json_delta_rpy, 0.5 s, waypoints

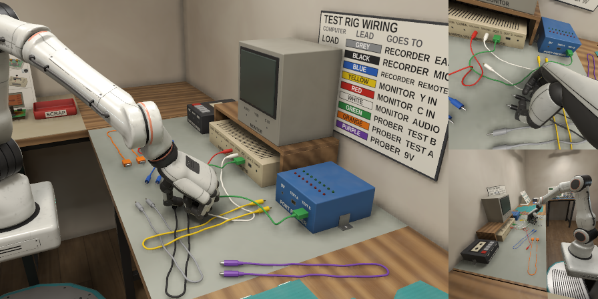R 488 -310 1, -8 36 -93, 93 -31 -20, 5, tips 24 47 154, 25 85 156, 9 62 106, -14 57 94, -30 56 85. Base. Camera 223 -1093 519, 39 83 -40, 90 -43 0

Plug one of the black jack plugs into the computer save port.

{"arm": {"position": {"x": -0.9, "y": 1.5, "z": -3.0}, "rotation": {"roll": 0.2, "pitch": 0.4, "yaw": 0.1}, "grip": 0.00, "thumb": {"thumb_x": 0.1, "thumb_y": 6.0, "thumb_z": 0.0}, "index": {"index_x": -0.1, "index_y": -2.1, "index_z": 1.1}, "middle": {"middle_x": -0.1, "middle_y": 0.3, "middle_z": -0.6}, "ring": {"ring_x": 0.0, "ring_y": -0.1, "ring_z": 0.0}, "little": {"little_x": 0.9, "little_y": 0.2, "little_z": -0.7}}, "base": {"forward": -0.1, "left": 0.1, "turn_left": 0.0}}
